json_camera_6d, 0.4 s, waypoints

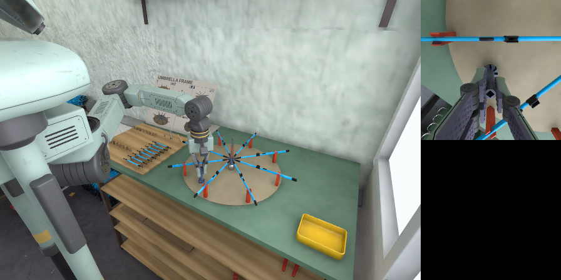R -34 111 804, 1 87 50, 98 -11 17, 10. Base. Camera 562, -1 -87 -50
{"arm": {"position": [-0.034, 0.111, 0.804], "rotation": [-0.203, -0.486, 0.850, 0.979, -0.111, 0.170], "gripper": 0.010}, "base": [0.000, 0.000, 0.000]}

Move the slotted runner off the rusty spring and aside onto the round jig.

{"arm": {"position": [-0.034, 0.111, 0.804], "rotation": [-0.203, -0.486, 0.850, 0.979, -0.111, 0.170], "gripper": 0.028}, "base": [0.000, 0.000, 0.000]}
